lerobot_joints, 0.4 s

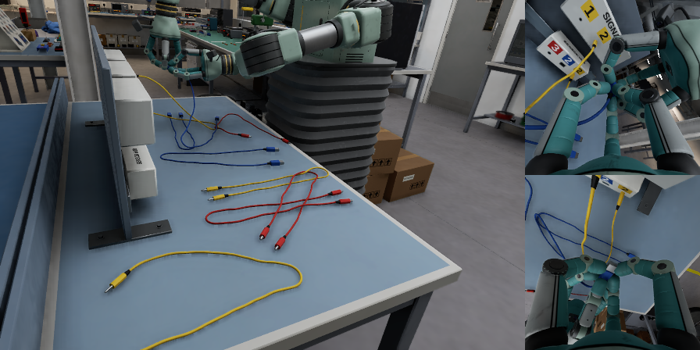R joints 106 16 -106 79 -107 96 -50, 581 -67 186, 9 -2 -100, -14 -99 1, 11, tips 0 -18 132, 10 6 131, -9 8 131. L joints 78 10 -108 118 30 -124 -34, 556 -56 193, 98 -19 -8, 8 -2 100, 8, tips 0 8 145, 11 -6 146, -14 -9 147. Torso joints 400. Base. Camera 766 1017 384, -41 -79 -46, -90 42 8
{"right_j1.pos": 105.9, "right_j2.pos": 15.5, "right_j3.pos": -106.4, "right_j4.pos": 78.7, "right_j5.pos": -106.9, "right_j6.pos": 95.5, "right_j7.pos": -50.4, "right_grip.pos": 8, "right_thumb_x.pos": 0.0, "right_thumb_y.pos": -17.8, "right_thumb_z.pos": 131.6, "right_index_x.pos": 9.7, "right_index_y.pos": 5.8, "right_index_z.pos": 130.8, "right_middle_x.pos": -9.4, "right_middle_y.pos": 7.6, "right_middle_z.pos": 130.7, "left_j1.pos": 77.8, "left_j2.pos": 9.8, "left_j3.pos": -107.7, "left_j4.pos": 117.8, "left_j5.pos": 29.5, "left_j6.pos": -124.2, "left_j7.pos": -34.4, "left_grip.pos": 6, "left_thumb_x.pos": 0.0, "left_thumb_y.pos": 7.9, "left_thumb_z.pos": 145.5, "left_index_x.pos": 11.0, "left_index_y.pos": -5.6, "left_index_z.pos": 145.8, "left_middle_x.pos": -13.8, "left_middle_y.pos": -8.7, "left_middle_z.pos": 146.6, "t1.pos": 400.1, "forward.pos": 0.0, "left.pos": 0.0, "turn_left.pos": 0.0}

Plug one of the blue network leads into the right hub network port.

{"right_j1.pos": 105.9, "right_j2.pos": 15.5, "right_j3.pos": -106.4, "right_j4.pos": 78.7, "right_j5.pos": -106.9, "right_j6.pos": 95.5, "right_j7.pos": -50.4, "right_grip.pos": 13, "right_thumb_x.pos": 0.0, "right_thumb_y.pos": -22.0, "right_thumb_z.pos": 131.5, "right_index_x.pos": 13.5, "right_index_y.pos": 7.8, "right_index_z.pos": 131.1, "right_middle_x.pos": -13.1, "right_middle_y.pos": 9.5, "right_middle_z.pos": 130.6, "left_j1.pos": 77.7, "left_j2.pos": 9.8, "left_j3.pos": -107.7, "left_j4.pos": 117.8, "left_j5.pos": 29.6, "left_j6.pos": -124.3, "left_j7.pos": -34.4, "left_grip.pos": 0, "left_thumb_x.pos": 0.0, "left_thumb_y.pos": 0.7, "left_thumb_z.pos": 141.5, "left_index_x.pos": 0.0, "left_index_y.pos": -1.4, "left_index_z.pos": 139.8, "left_middle_x.pos": -1.2, "left_middle_y.pos": -0.1, "left_middle_z.pos": 139.8, "t1.pos": 400.1, "forward.pos": 0.0, "left.pos": 0.0, "turn_left.pos": 0.0}
